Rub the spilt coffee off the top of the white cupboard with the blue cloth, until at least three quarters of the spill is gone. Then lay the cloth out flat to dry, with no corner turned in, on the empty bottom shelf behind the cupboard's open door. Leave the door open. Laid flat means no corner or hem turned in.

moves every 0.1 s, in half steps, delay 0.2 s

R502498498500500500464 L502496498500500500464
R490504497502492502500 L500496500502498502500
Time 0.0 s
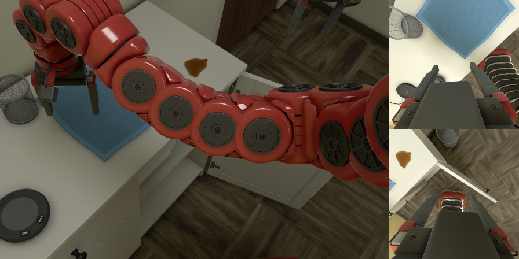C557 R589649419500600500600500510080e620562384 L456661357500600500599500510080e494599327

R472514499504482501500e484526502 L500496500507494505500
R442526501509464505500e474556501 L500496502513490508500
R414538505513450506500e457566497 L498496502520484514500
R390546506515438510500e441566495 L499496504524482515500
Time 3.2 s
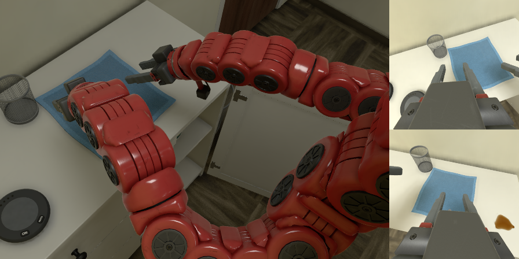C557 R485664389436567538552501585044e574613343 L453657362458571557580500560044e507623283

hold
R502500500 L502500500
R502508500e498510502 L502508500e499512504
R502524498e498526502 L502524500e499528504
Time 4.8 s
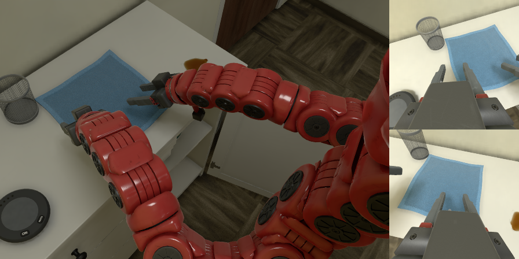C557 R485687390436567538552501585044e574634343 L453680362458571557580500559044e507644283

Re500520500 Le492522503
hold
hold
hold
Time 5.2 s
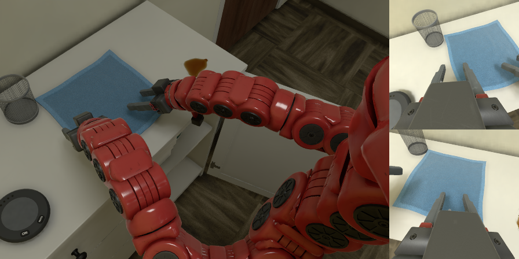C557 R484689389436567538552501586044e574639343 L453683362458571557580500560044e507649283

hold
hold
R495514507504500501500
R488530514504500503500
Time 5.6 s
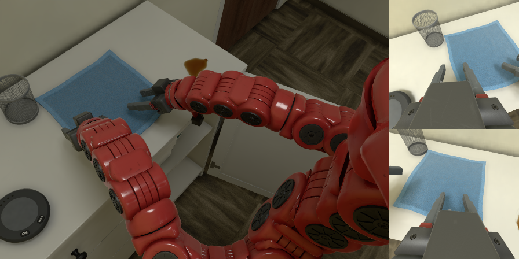C557 R484689389436567538552501585044e574639343 L453682362458571557580500559044e507649283

R484538514504500503500
R487532512502500504500
R495528505
R496520502
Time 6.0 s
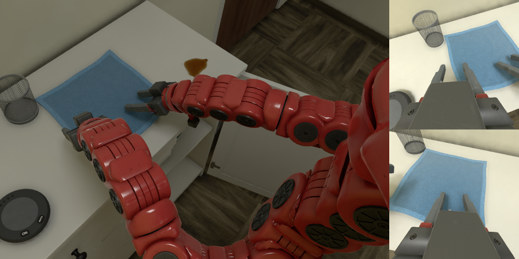C557 R482695392435565540552499585044e572639345 L453682362458571557580500559044e507649283

R500512502
hold
hold
hold
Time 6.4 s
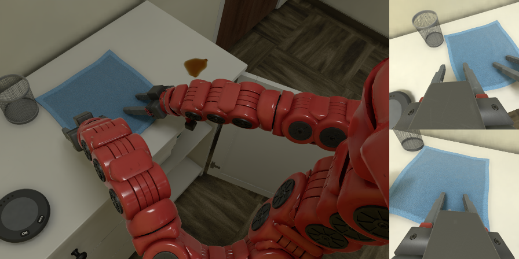C557 R481697392435564540552500586044e570639346 L453682362458571557580500559044e507649283

R510504497
R524504495
R545504490500500498500
R567504486498500496500
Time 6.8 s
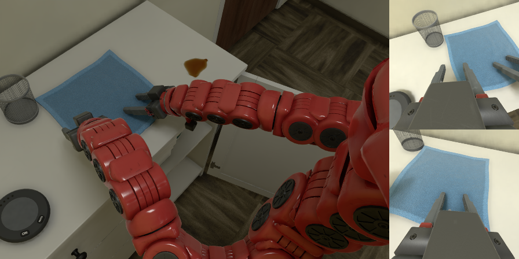C557 R483697392434564540552500586044e571640346 L453682362458571557580500559044e507649283

R583504484497500494500
R589502483495500495500
R589502483
R591504483495502495500
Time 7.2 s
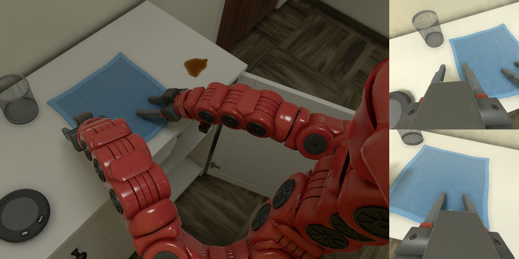C557 R493697390435565539551499586044e581648338 L453682362458571557580500559044e507649283

R591502483
R593502482497502494500
R585502485497500494500
R571502487497500494500
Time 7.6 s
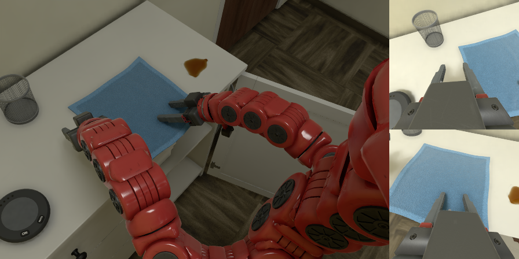C557 R507697387436567538552500586044e586650325 L453682362458571557580500559044e507649283

R550500494
R528500495
R514500498
hold
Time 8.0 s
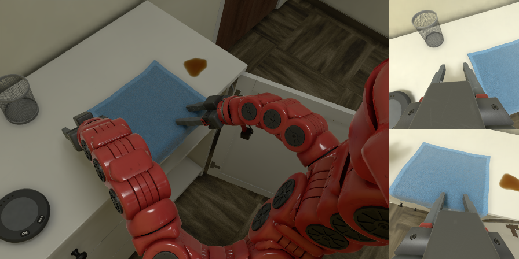C557 R517697386438569537552500586044e588650319 L453682362458571557580500559044e507649283

hold
hold
hold
hold
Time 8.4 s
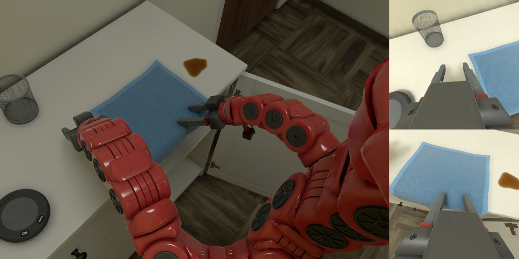C557 R517697386438569537552500586044e588650319 L453682362458571557580500559044e507649283

hold
hold
hold
hold
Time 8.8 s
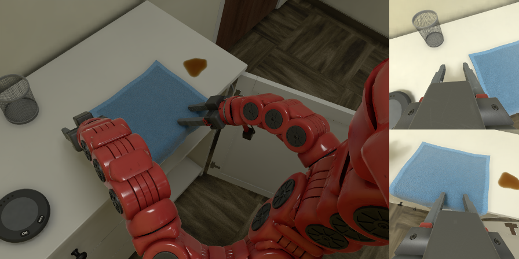C557 R517697386438569537552500586044e588650319 L453682362458571557580500559044e507649283

hold
hold
R502486502500500498500 L513498510
R499472508 L525500523
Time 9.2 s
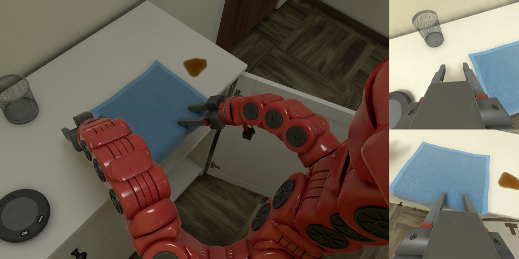C557 R517697386438569537552500586044e588650319 L453682362458571557580500559044e507649283

R489452526500502498500 L541504541
R475442545500504502500 L553506552
R459450574502506504500 L562508561
R445466595505506507500e490502616 L564510563
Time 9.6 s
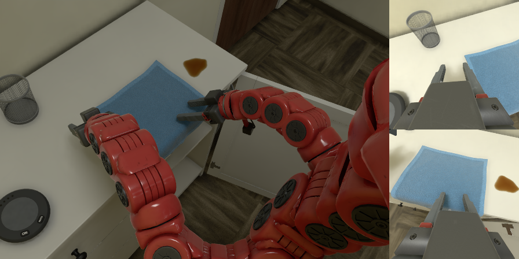C557 R515692389439570538552500585044e586647323 L458683368458571557580500559044e508650287

R439480610507508509500 L564512563
R439486612507508511500 L562510561
R452490597505508511500 L553506554500500500500
R465492575 L543502541
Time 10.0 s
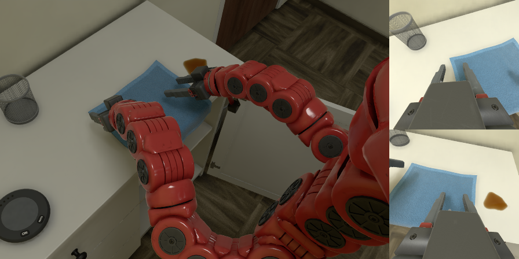C557 R503687408438565543556499583044e585645343 L469686380458571557580500560044e512652295

R481492545 L527500523
R492496519500502504500
hold
hold
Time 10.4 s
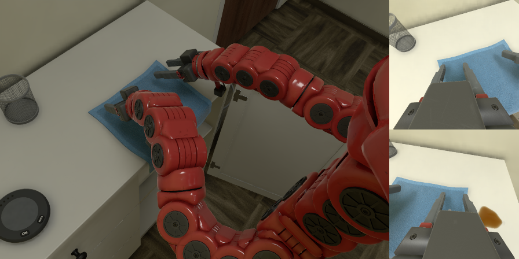C557 R500687416437563545558499582044e584640356 L473686384458571557580500560044e513653299

hold
hold
hold
R504498500
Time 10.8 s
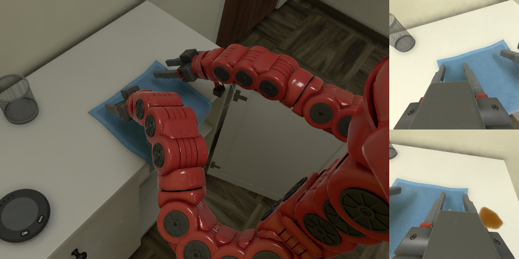C557 R500687416437563546558500581044e584640355 L474686384458571557580500560044e513653299

R504498501
hold
hold
hold
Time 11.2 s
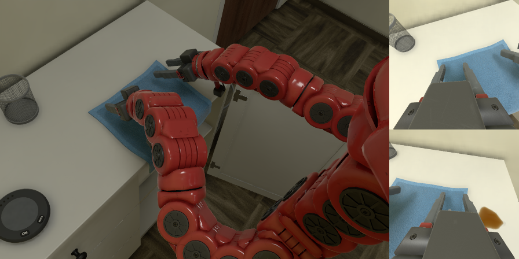C557 R500687416437563546558500581044e584640356 L474686384458571557580500560044e513653299

R491510507500498500500 L490514503
R484524518502496502500 L479528507
R479536525 L471540510
R483536524e470450550 L473542509498498500500
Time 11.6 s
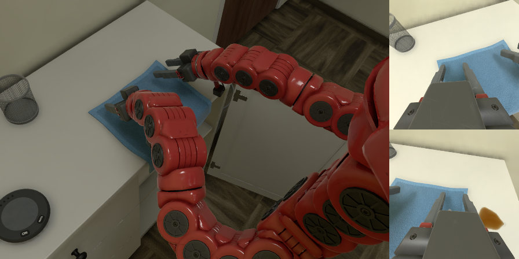C557 R498690418436562545557499582044e583639359 L471689385458571557580500559044e513654300

R490530515e466456534 L483534506
R497522508 L490528501
R500518504 L494524499
R500514504 L498520500
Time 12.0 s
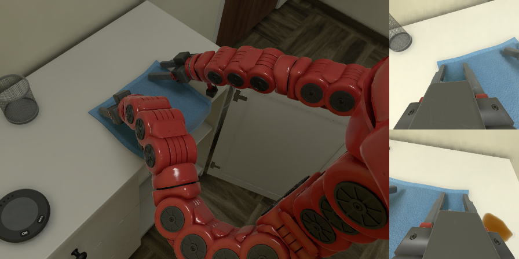C557 R496696421435562545557500582044e579632365 L468696386458571556580500560044e513657302

L500514500
R502506498500500500500
hold
L502502500500500500500
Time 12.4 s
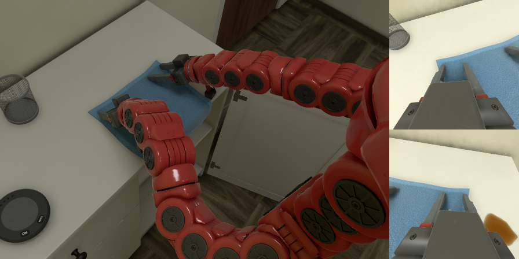C557 R496697422435562545557500582044e577634364 L468698387457571556580500560044e513658302

hold
hold
hold
R501502494500500500492e494488503 L504502501500500500492
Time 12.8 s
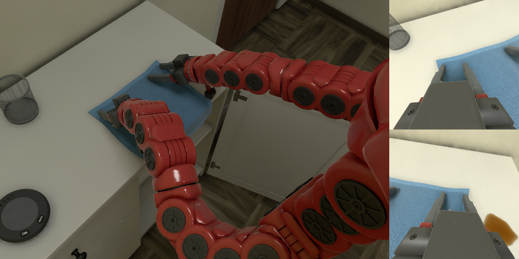C557 R495697422435561545557500582044e576634364 L468698387457570557580500560044e513658302

R499502490e490484501 L507502505
R496502486 L509502507500500500492
R494502485498500498492 L509502509498500498492
R494502483 L511502509
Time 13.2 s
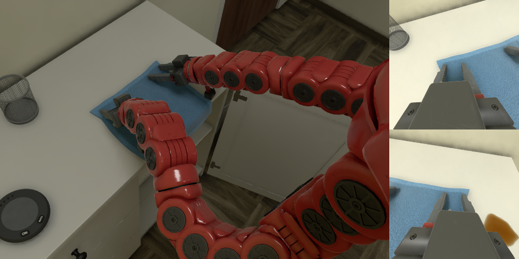C557 R495697421435561545557500582030e575631364 L469698388457570557580500560029e514658302

R494502485498500498492 L509502509498500498492
R494502485 L511502509500500500500
R494502485500500498492 L509502509500498500492
hold
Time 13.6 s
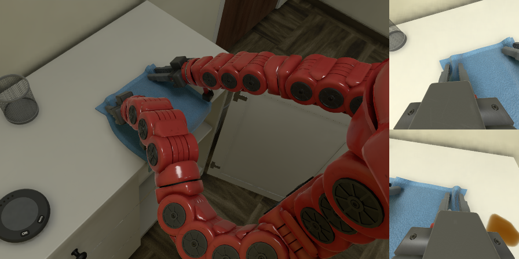C557 R494697419435561545557500582021e573630363 L470698389457571556580501560020e514659304

R499502492500500498494 L504502503500500498495
hold
R502502498500498500497 L502502498500500500497
hold
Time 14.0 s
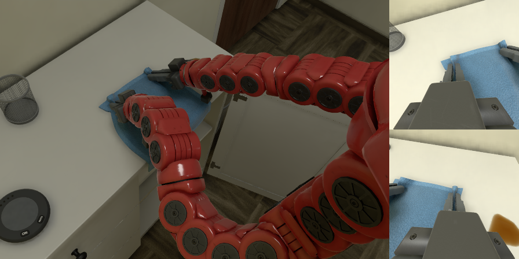C557 R493697418435562545557500582006e572629362 L470698390457571557580500560007e514659305

hold
hold
L502502498500500498497
hold
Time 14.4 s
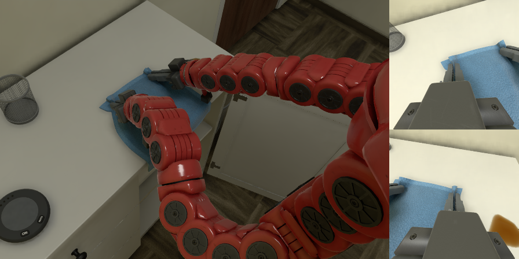C557 R493697418435561545557500582004e573630363 L471698390457570557580501560005e515659305

hold
hold
R511502505500502498500 L509504505
R525502521500504498500 L523504521498504500500
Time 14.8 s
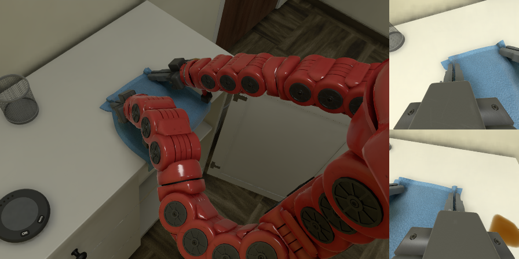C557 R493697418435561545557500582004e573630363 L471698391457570557580500560004e515659305

R548502544498508498500 L546504547498508500500
R571504572498514498500 L571504572498512498500
R588504588498516498500 L588506590498514498500
R596504595500518498500 L597506597500516498500
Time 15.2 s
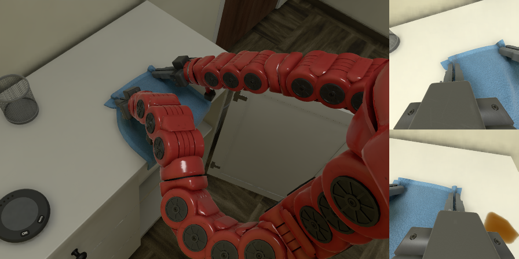C557 R498697424437562547560500580004e575628367 L476698397459570558582501557004e516660310

R602504594500518498500 L601506596500518498500
R604504590498518498500 L602506592500518496500
R600506562496514497500 L603506564498516496500
R595506516493508493500 L599506520498512498500
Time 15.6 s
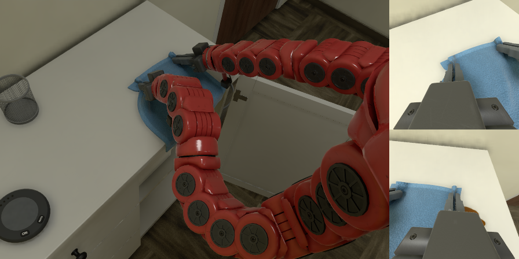C557 R514697440442562553567500574004e584627375 L492698412464570562587501549004e522661322

R591506472491504489500 L594504474498510498500
R590506446486502486500 L590502448500508498500
R566504451 L565500452
R527504470493498493500 L522502469498500498500
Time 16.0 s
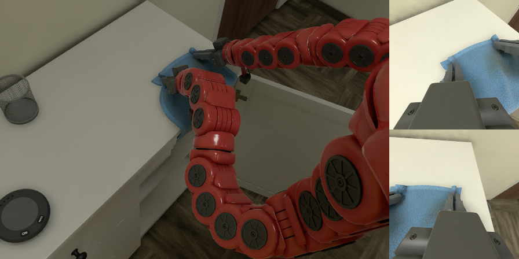C557 R529697440446566553570500571004e590616379 L507698413468570564590501544004e529663321

R477504493500498500500 L475502495498496498500
R437504512505498505500 L437504516498494498500
R420504518507498507500 L418504522500492500500
R419504516507498507500 L416506519500490500500
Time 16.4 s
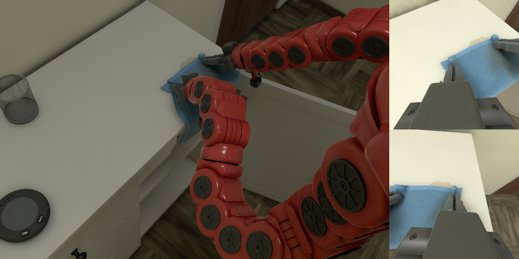C557 R527698438446567552569500572004e589614379 L506698411468571563589500545004e529664319

R447504495504496503500 L445506493
R489502461500496498500 L489506459
R528504432493496493500 L526504432
R548504415489498489500 L548502417
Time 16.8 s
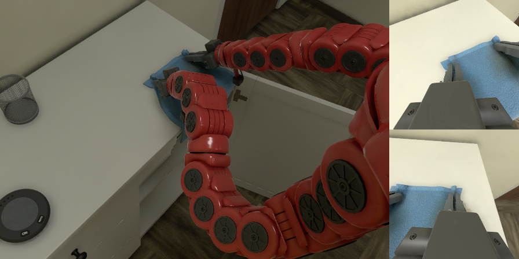C557 R519697436444564552568500573004e584620377 L498698410465570562587500549004e525663320

R555502421489498489500 L552500419498502498500
R548502434491498489500 L546500434
R537502455 L533500456
R521504473495498495500 L517500478
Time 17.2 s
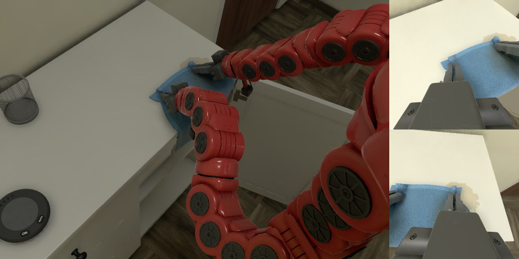C557 R526697425447569549568500574004e584609372 L505698398465571562588500548004e529665308

hold
R503502494
L504500498
hold
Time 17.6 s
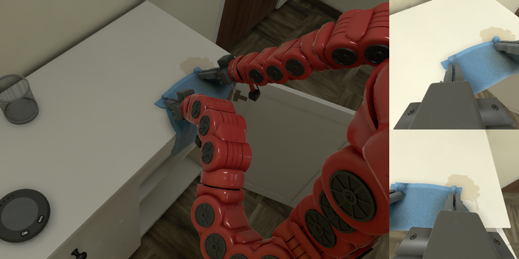C557 R529698422448571547567500574004e585608370 L507698395466571562588500548004e530665306

hold
R503498496 L504494498
R503484496e502486502 L502482498e498482502
R504466498e502468502 L502462498e498464502
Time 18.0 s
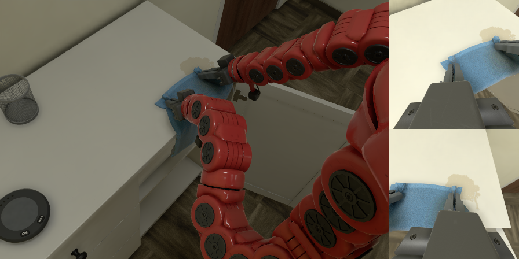C557 R529698422448571547567500574004e586608370 L507698395466571562588500548004e531665306

R502444498e502450502 L502442498e499448504
R502432498e502440500 L502432498e499442504
R502432498e502442500 L502436498e499442504
R502436500e502444502 L502440498e499444504
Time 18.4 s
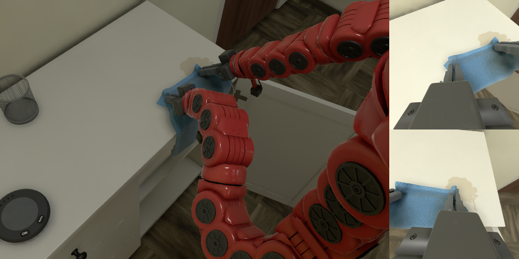C557 R529691422448571547567500574004e586601369 L507690395466571562588500548004e530658306

R502444500e500450504 L502446498e498446502
R502448498e499452504 L502448500e500448502
R502458498e497458506 L502458498e500450500
R502472498 L502474498
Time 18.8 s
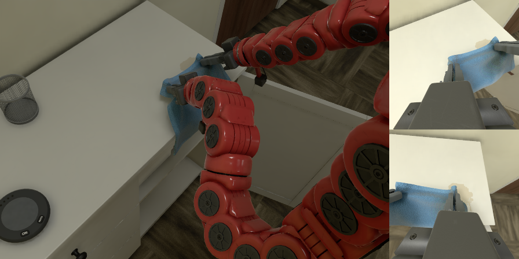C557 R529681422448571547567500574004e586592369 L507681395466571562588500548004e530648306

L502488498
hold
hold
hold
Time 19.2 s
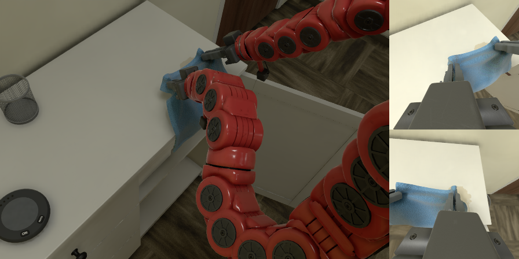C557 R529678422448571547567500574004e586588370 L507678395466571562588500548004e530644306

hold
hold
hold
hold
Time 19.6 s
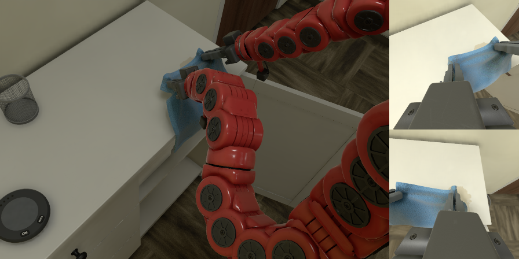C557 R529678422448571547567500574004e586588370 L507678395466571562588500548004e530644306

hold
hold
hold
hold
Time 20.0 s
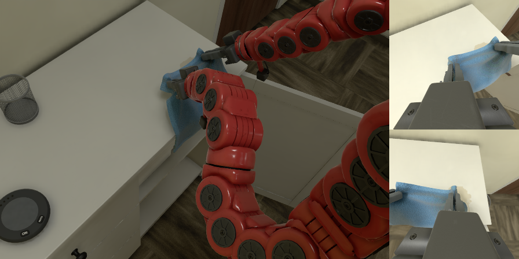C557 R529678422448571547567500574004e586588370 L507678395466571562588500548004e530644306

hold
hold
hold
Re506508503
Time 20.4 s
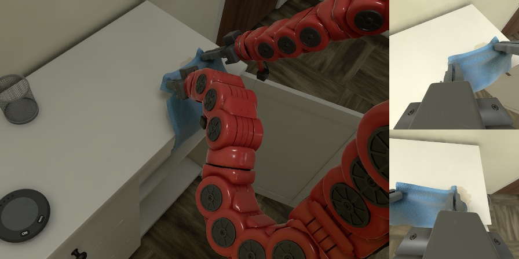C557 R529678422448571547567500574004e586588370 L507678395466571562588500548004e530644306

hold
Re520510501
hold
Re519512504
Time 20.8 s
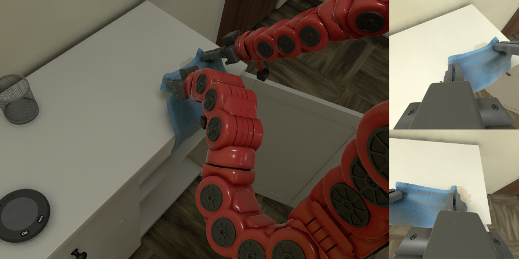C557 R529678422448572547567500574004e587589370 L507678395466571562588500548004e530644306

hold
Re517512504
hold
Re515512504
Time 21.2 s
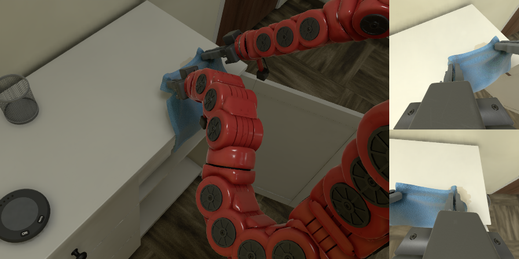C557 R529678422448571547567500574004e589590370 L507678395466571562588500548004e530644306

hold
hold
Re511512505
hold
